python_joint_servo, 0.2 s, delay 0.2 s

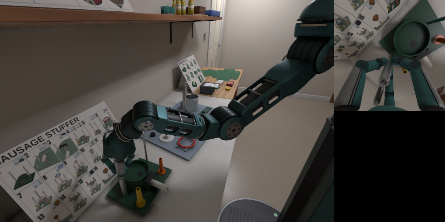R joints -44 51 64 -21 -69 -153, 569 418 990, 16 8 -98, -94 -30 -18, 12, tips 0 -14 152, 12 7 152, -13 8 152. Torso joints 677. Base. Camera 238 673 1414, 42 -77 -47, -89 -46 -5
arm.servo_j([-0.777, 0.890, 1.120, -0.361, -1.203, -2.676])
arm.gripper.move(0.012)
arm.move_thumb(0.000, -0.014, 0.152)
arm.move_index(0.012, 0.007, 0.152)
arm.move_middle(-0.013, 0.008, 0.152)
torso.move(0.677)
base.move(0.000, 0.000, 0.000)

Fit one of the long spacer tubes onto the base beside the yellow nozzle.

arm.servo_j([-0.777, 0.891, 1.113, -0.363, -1.197, -2.673])
arm.gripper.move(0.017)
arm.move_thumb(0.000, -0.018, 0.152)
arm.move_index(0.014, 0.008, 0.152)
arm.move_middle(-0.016, 0.009, 0.153)
